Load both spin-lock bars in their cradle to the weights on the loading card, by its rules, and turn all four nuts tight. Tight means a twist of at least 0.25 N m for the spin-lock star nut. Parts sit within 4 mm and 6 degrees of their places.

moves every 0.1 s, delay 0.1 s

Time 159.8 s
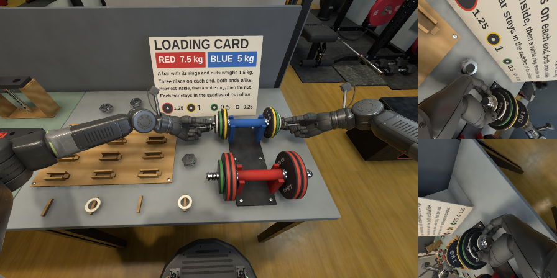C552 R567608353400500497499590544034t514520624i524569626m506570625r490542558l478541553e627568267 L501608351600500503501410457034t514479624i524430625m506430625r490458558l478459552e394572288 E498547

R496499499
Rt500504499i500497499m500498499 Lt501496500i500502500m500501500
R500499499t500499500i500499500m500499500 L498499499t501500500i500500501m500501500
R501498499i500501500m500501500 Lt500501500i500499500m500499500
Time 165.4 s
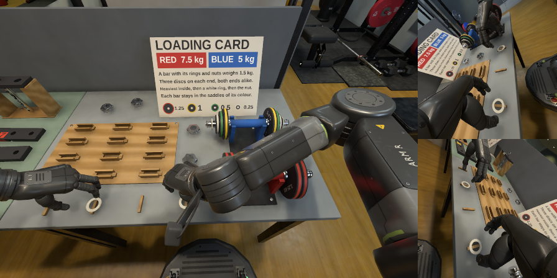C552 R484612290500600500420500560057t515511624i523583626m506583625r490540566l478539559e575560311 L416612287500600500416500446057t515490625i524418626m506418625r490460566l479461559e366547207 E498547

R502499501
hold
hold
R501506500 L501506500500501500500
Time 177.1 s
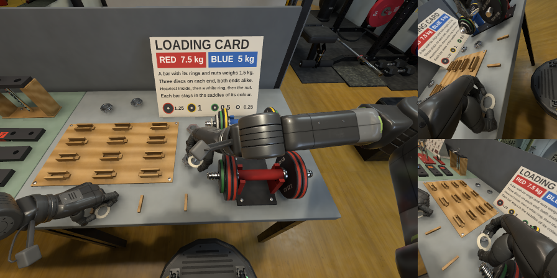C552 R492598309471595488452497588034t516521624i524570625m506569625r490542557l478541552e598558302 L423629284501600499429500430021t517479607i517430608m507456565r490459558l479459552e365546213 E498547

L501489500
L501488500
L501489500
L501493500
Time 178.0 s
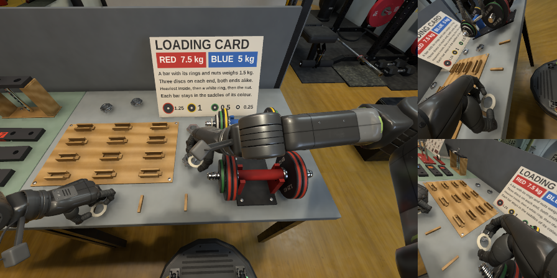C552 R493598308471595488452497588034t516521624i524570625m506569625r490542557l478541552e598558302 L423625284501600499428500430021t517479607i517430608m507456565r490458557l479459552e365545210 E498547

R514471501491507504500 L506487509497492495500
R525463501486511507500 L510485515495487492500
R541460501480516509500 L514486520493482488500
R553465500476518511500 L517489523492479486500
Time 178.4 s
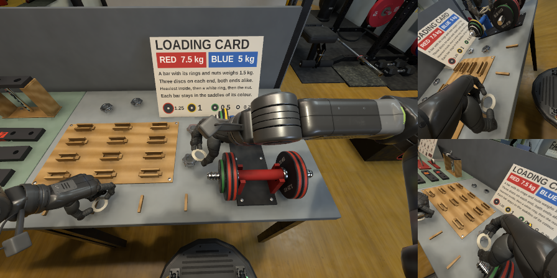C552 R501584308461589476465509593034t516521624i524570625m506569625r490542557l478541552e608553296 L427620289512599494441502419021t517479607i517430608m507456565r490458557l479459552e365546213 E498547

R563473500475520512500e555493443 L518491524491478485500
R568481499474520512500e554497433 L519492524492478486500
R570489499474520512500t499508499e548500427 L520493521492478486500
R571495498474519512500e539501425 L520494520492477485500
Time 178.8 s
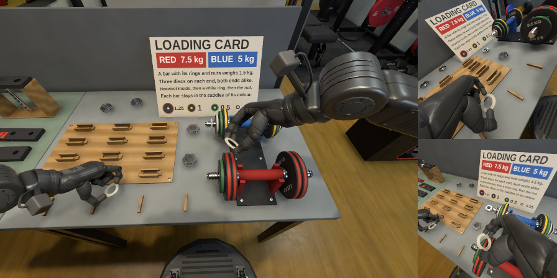C552 R522576308442573463485534593034t516521624i524570625m506569625r490542557l478541552e628551271 L434617297531595490464502407021t517479607i517430608m507456565r490458557l479459552e363549222 E498547

R572501498475519511500e530498425 L521495518491477485500
R571505497475519511500 L522495517491477485500
R570511496474520511500 L523495515491478485500
R569516496474520512500 L522496513491477485500
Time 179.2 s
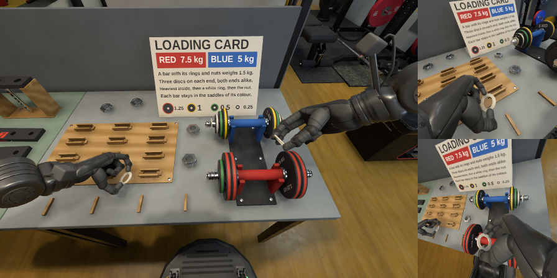C552 R552576307419545462502566575034t514521624i524570625m506569625r490542557l478541552e638550243 L444615305555583492497493400021t517479607i517430608m507456565r490458557l479459552e363552231 E498547

R565523496475519512500t502508499m500497500 L523496511490478485500
R561530496475519511500 L524496510489479485500
R549541495474519511500 L525497508486482485500
R536549495475519511500 L526497507483485485500
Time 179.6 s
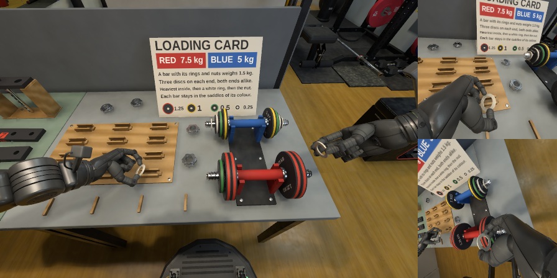C552 R576587305405519475505589546034t516521625i524570625m506569626r490542557l478541552e638547229 L454613309572570499522476405021t517479607i517430608m507456565r490458557l479459552e364556240 E498547

R516553495477518510500 L526498505480488485500
R502552495479517509500 L527498503479489485500
R493539497485512506500 L527498500478490485500e508506527
R492525498490508504500 L529498498478491485500e509504528
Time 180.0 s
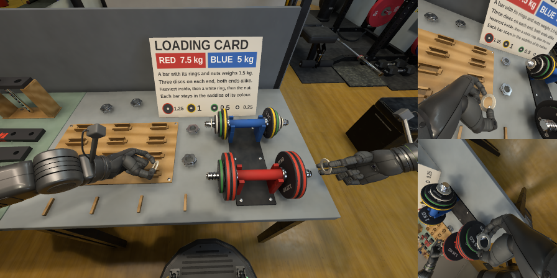C552 R579605304400501494500598519034t516521625i524570625m506569626r490542557l478541552e638547230 L466611310585553494527446420021t517479607i517430608m507456565r490458557l479459552e366559251 E498547

R493511500 L529498497478491485500
R496503500498501500500 L530498495479491485500
L530499492478491485500
L530499491479491485500
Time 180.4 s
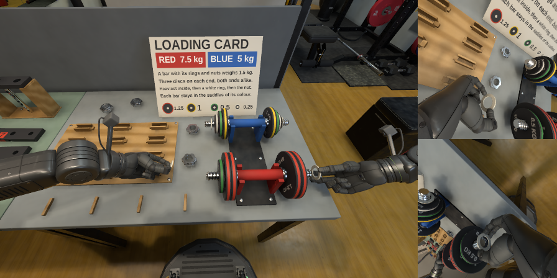C552 R578608304400500497499599515034t516521625i524570625m506569626r490542557l478541552e638548231 L477610308594535492523423440021t517479607i517430608m507456565r490458557l479459552e370562260 E498547

L531499489478491484500
L531499488479491485500
L530499488480492486500
L527499489483493487500
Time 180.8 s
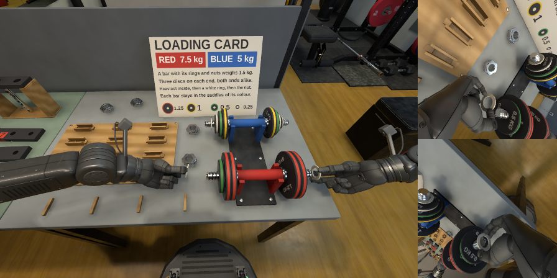C552 R578608304400500497500599515034t516521625i524570625m506569626r490542557l478541552e638548231 L491608304599510498509405471021t517479607i517430608m507456565r490458557l479459552e375568267 E498547

L520500492487494490500
L512500494492496494500
L505499497496499497500
hold
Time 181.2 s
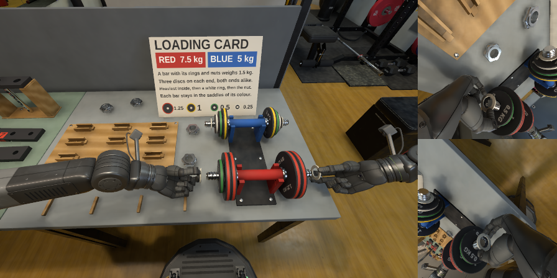C552 R578608304400500497500599515034t516521625i524570625m506569626r490542557l478541552e638548231 L497608301600500503501401485021t517479607i517430608m507456565r490458557l479459552e377573269 E498547

L499500500500500500500
L499500500
Lt499497499i501505498
hold
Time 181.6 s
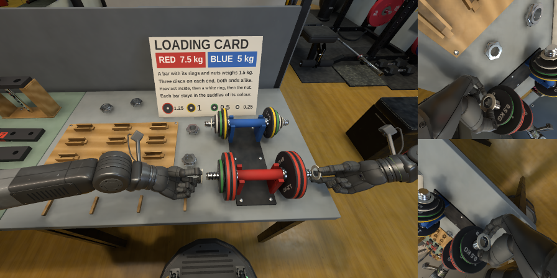C552 R578608304400500497500599515034t516521625i524570625m506569626r490542557l478541552e638548231 L497608301600500503501401485021t517479607i517430608m507456565r490458557l479459552e377573269 E498547

hold
hold
hold
R498499500 L498500501
hold
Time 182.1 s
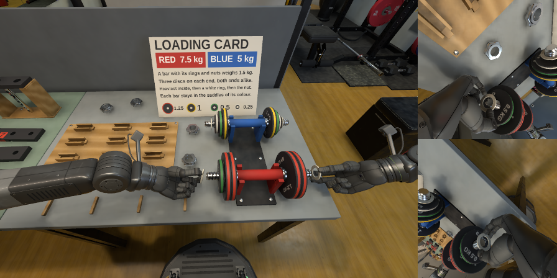C552 R578608304400500497500599515034t516521625i524570625m506569626r490542557l478541552e638548231 L497608301600500503501401485021t517479607i517430608m507456565r490458557l479459552e377573269 E498547

R498499500 L498500500
hold
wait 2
R498499500 L499500500500498500500
R496500499t500508498 L500500500500496499500
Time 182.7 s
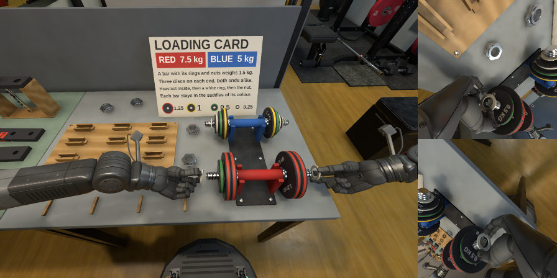C552 R577608304400500497500599515034t516521625i524570625m506569626r490542557l478541552e638548231 L497608301600500503501401485021t517479607i517430608m507456565r490458557l479459552e377573268 E498547

R494500499 L501500500500494498500
R494500499 L501499499500493497500
R494499500 L502500499500493497500e502517491
R494499500 L502500499500493498500e504528485
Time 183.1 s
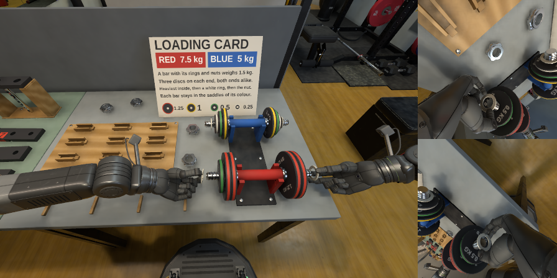C552 R575608303400500497500599515034t515521624i524570625m506569626r490542557l478541552e638548232 L498608301599497513499401485021t517479607i517430608m507456565r490458557l479459552e377577266 E498547

R493499500 L502500499500494498500e507537480
R494500500 L501500500500493498500e509541475
R494499500 L501500501500494498500e510535478
R494499500 L503499501e510524487
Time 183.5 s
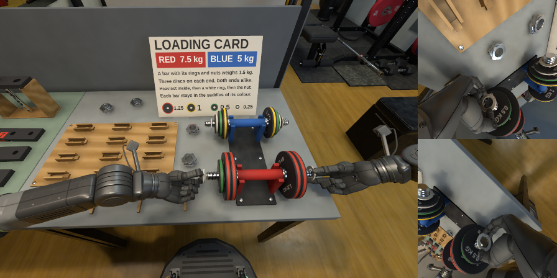C552 R573608303400500497500599515034t515521624i524570625m506569626r490542557l478541552e638548232 L498608302598495521498401485021t517479607i517430608m507456565r490458557l479459552e380591258 E498547

R495499500 L505499500e509516496
L506500501e509513499
R498499500 L505500501e508512499
R499499500 L505500500e509511499
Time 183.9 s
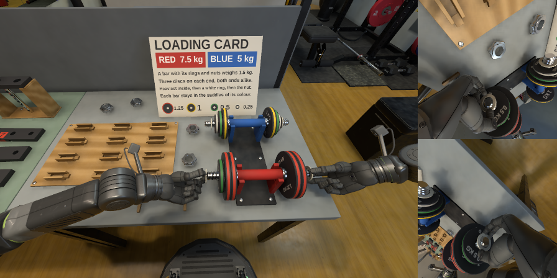C552 R572608303400500497500599515034t515521624i524570625m506569626r490542557l478541552e638548232 L500608302597495522498401485021t517479607i517430608m507456565r490458557l479459552e384597256 E498547

L504499500e507509500
L502499500
hold
hold
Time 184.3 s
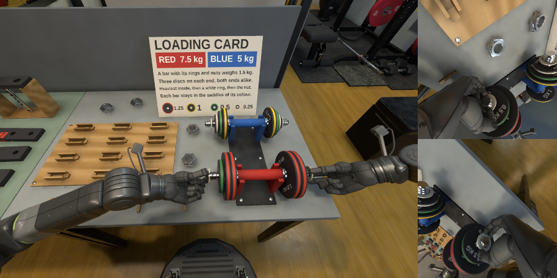C552 R572608303400500497500599515034t515521624i524570625m506569626r490542557l478541552e638548232 L502608302597495522498401485021t517479607i517430608m507456565r490458557l479459552e385599256 E498547

R497499500m500496498
R495499500 L500500500
R492500500 L505500500
R491500501 L510500501e514514502
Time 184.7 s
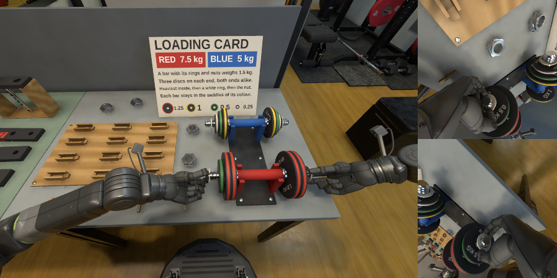C552 R571608303400500497500599515033t515521624i524570625m506569625r490542557l478541552e638548232 L503608302597495522498401485021t517479607i517430608m507456565r490458557l479459552e386600257 E498547

R492500501 L511500501e516516501
R493499500 L509500501e514514499
Le508508499
R498499500t501506499i500496499m500498499 Li500504498
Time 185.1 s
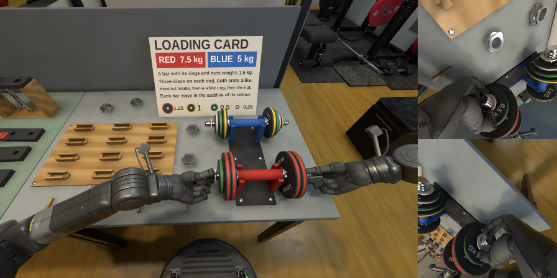C552 R568609303400500497500599515033t515521624i524570625m506569625r490542557l478541552e638549233 L507609302597495522498401485021t517479607i517430608m507455564r490458557l479459552e391605257 E498547

Rt500502500i500499500m500499500 Lt500499500i500501500
R501499501t500499500i500501500m500501500 L498499500t500501500i500499500e502503496
Rt500499500i500502500m500501500 Lt500502500i500498500
Rt500498500i500502500m500502500 L498500500t500503500i500497500
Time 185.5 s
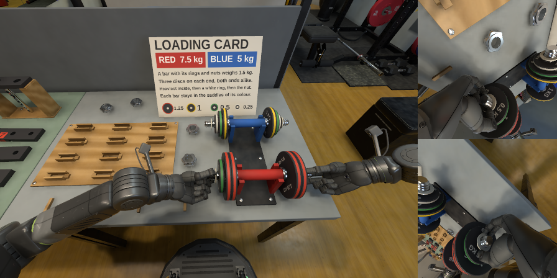C552 R569609303400500497500599515036t515519624i524571626m506570625r490542557l478541552e638549233 L506609302597495522498401485022t516479607i517429608m507455565r490458557l479459552e392606255 E498547

Rt500498500i500503500m500502500 Lt499506501i499493500m500501504r500500502l500501502
Rt500495500i500507500m500507500r500499501l500499501 Li499493500m500500506r500503503l501502503
Rt500491500i500510500m500511500r500500503l501498503 Li499495500m500501507r500501506l500501505
Rt500494500r500500504l500499503 Lt500501500m500500503r500500504
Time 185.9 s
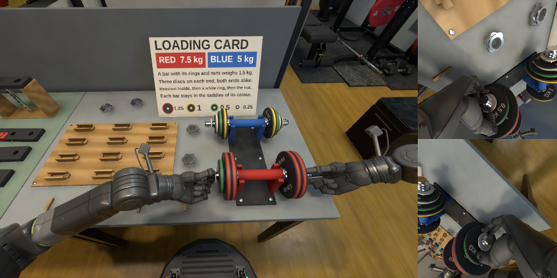C552 R569609303400500497500599515048t515514624i524579626m506577625r490542559l478540553e638549233 L506609302597495522498401485031t516485608i516422608m507456569r490460561l479461555e391606255 E498547

Rr500499503 Lm499500504r500500503l500500503
Rm500502500r500499502l500500502 Lm499500504r500500502
Rr500500502 Lm500500505r500500502l500500502
Rr500500502l500500502 Lm500499505r500500502
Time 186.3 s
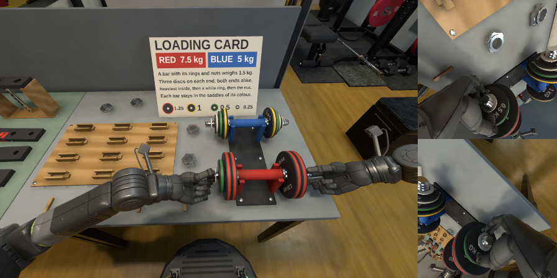C552 R569609303400500497500599515056t515511624i524583626m506583625r490541563l478540557e638549233 L506609302597495522498401485031t516485608i516421608m506457572r490460565l478461559e391606255 E498547

Lm500499506
Rr500500502l500500502 Ll501500500
R500500501
Rr500500502l501500501
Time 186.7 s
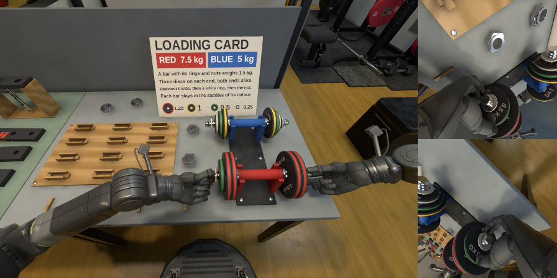C552 R569609304400500497500599515056t515511624i524583626m506583625r490541564l478540558e638549233 L506609302597495522498401485031t516485608i516421608m506457575r490460566l479461559e391606255 E498547

Rr500499501 Lm500499503
Rl501499501
R503499501r500499501 L497499503
R509499501 L490498503501500500500e496500491
R518495504502498498500 L477497505502502503500e485491488
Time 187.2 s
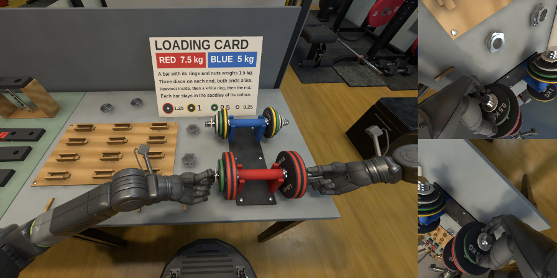C552 R570609303400500497500599515056t515511624i524583626m506583625r490540566l479539560e638549233 L504609302597495522498401484032t516485608i516421608m506456577r490460566l479461559e390606254 E498547

R525487507505495496500 L464495506505506506500m500500499e471473491
R523476514510491491500 L454491511509511511500m500500497
R512467520514486487500 L450487517513515516500
R494462527517483484500 L452483523515519519500m500501498
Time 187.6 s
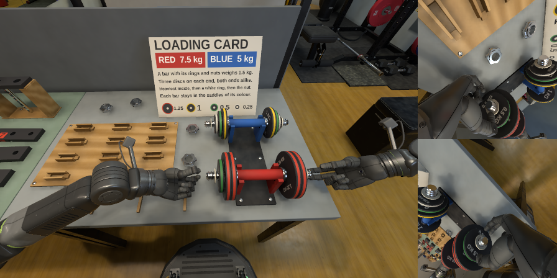C552 R578603307401509489506597524056t515511624i524583626m506583625r490540566l479539560e638548233 L491607304599504513507403476032t516485608i516421608m506456576r490460566l479461559e378592252 E498547

R479462532519481483500 L454481526517521521500
R467465534520481483500 L456479527517521521500
R460468534520481483500e492508551 L456479527518521521500
R455471533520481482500e488502555 L457478527518521521500
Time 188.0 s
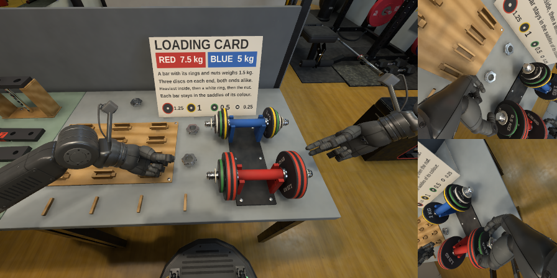C552 R569589319414540469518582554056t515511624i524583626m506583625r490540566l479539560e636552247 L471600314593535488524418448031t516485608i516421608m506457574r490460566l479461559e373578257 E498547

R453473531520481482500e483500558 L458478526518521522500
R451476529520481482500e478498558 L459478526517521522500
R450478528519481483500e472494559 L459479526517521522500
R449479527520481483500 L460479525518521522500
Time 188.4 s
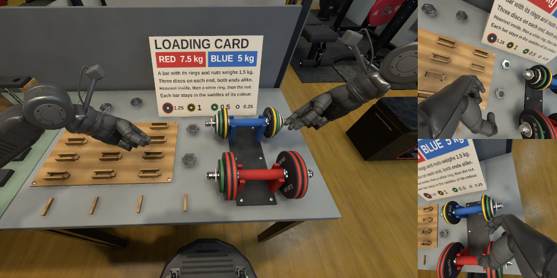C552 R553581330433565463519562576056t515511624i524583626m506583625r490540566l479539560e628551271 L456593323575561476527438426031t516485608i516421608m506457574r490460566l479461559e373571262 E498547

R449482526520481483500 L460480524518521522500
R448484524520481483500 L461478524518521521500
R447487522520481482500 L461478524517521521500
R446490520520482483500e454481540 L462480523517521522500
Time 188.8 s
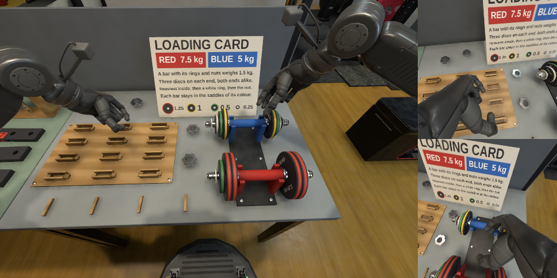C552 R534575341461587470507536593056t515511624i524583626m506583625r490540566l479539560e612546291 L439586333547585476517465408031t516485608i516421608m506457574r490460566l479461559e374566265 E498547

R445493518520481483500 L461480523518521522500
R447498516519482483500 L462481521518520521500
R451502512518483484500 L464481520517518520500
R461504507515487488500 L472485515513515516500
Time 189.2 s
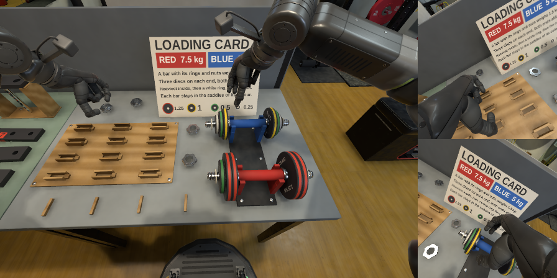C552 R514574349489599488488511599056t515511624i524583626m506583625r490540566l479539560e593540304 L422579343515598489496490401031t516485608i516421608m506457574r490460566l479461559e373562265 E498547

R474505503510491492500 L481489510509511511500
R487504501506495496500 L490493505505506506500
L497496502503502503500
hold
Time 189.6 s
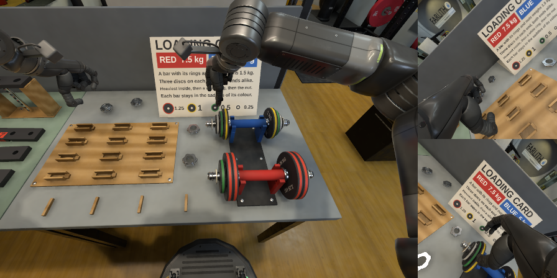C552 R504576351500600500477500597056t515511624i524583626m506583625r490540566l479539560e587539307 L414576348500600500484500401031t516485608i516421608m506457574r490460566l479461559e373561264 E498547

hold
hold
hold
hold
R502499498 L502499498
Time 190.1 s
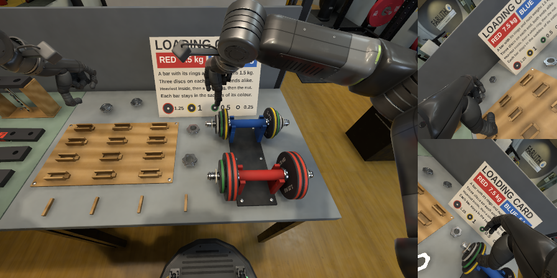C552 R504576351500600500477500597056t515511624i524583626m506583625r490540566l479539560e587539307 L414576348500600500484500401031t516485608i516421608m506457574r490460566l479461559e373561264 E498547

R503499498 L503498498
L503498498
hold
hold
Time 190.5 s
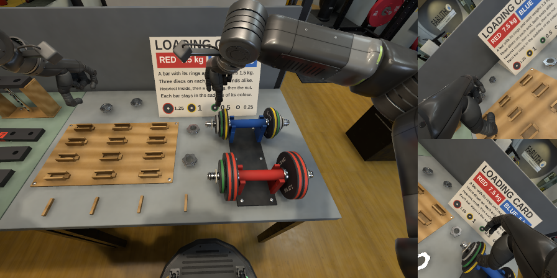C552 R505576351500600500477500597056t515511624i524583626m506583625r490540566l479539560e587539306 L415576347500600500484500401031t516485608i516421608m506457574r490460566l479461559e372561264 E498547

hold
B502494500
B505481501
B509466501
B512457501
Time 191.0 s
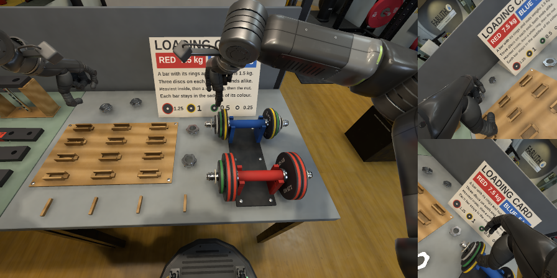C552 R506576351501600500477500597056t515511624i524583626m506583625r490540566l479539560e592540308 L416576348501600500484501401031t516485608i516421608m506457574r490460566l479461559e377561265 E498547

B512459501
B508470501
hold
L490500495500500499500
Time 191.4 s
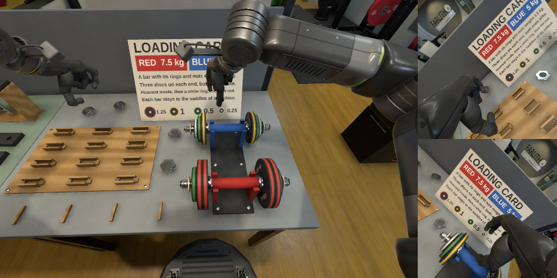C552 R504577350499600500477500597056t515511624i524583626m506583625r490540566l479539560e584539305 L414575347499600500484500401031t516485608i516421608m506457574r490460566l479461559e369561262 E498547

hold
L498500499
hold
hold
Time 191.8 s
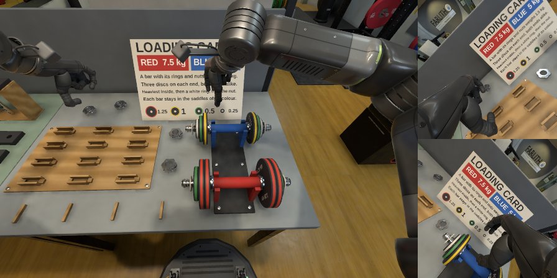C552 R505576351501600500477500597056t515511624i524583626m506583625r490540566l479539560e589539307 L415576347500600500484500401031t516485608i516421608m506457574r490460566l479461559e374561264 E498547

hold
hold
hold
hold
